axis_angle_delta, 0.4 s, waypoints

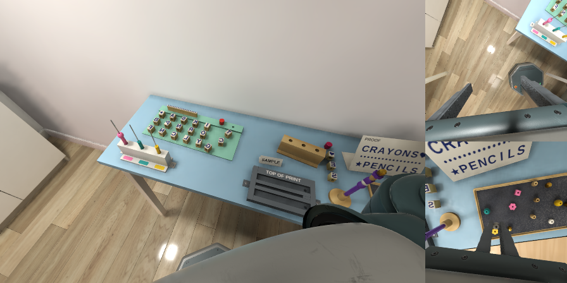R 66 -658 96, 0 -1 -100, -81 -59 1, 17. L 423 457 390, 0 0 -100, 0 -100 0, 128. Base. Camera 120 -25 633, 57 -21 -80, -35 -94 0

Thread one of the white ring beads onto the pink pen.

right position: 9.6 6.5 8.5; rotation: 0.11 -0.03 0.99 2.8; gripper: 1.2
left position: 0.1 0.0 0.0; rotation: -0.76 0.36 -0.54 0.1
base: 0.0 0.0 0.0
